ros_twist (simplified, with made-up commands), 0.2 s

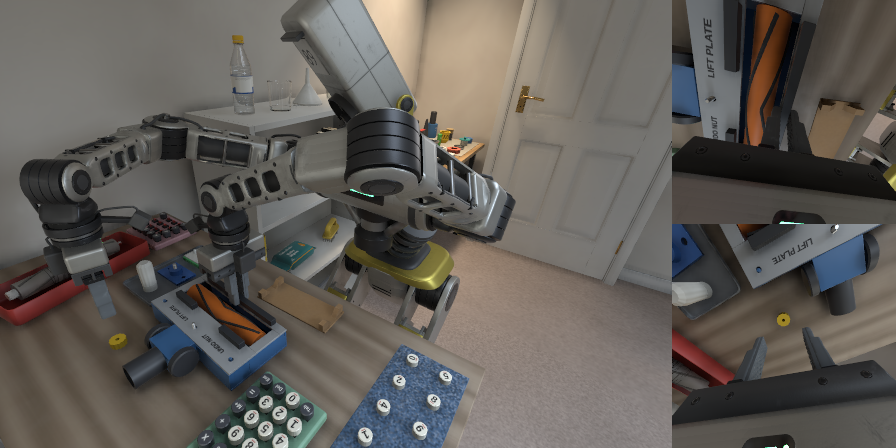R 525 -221 101, 0 1 -100, 21 98 1, 51. L 343 -110 55, 0 1 -100, -100 2 0, 11. Base. Camera 635 340 483, -71 -53 -47, -61 79 3

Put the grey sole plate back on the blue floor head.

right_twist: {linear: {x: 0.000, y: 0.000, z: 0.000}, angular: {x: 0.00, y: 0.00, z: 0.00}}
right_gripper: {position: 0.051}
left_twist: {linear: {x: 0.000, y: 0.000, z: 0.000}, angular: {x: 0.01, y: -0.01, z: -0.02}}
left_gripper: {position: 0.022}
cmd_vel: {linear: {x: 0.000, y: 0.000}, angular: {z: 0.00}}
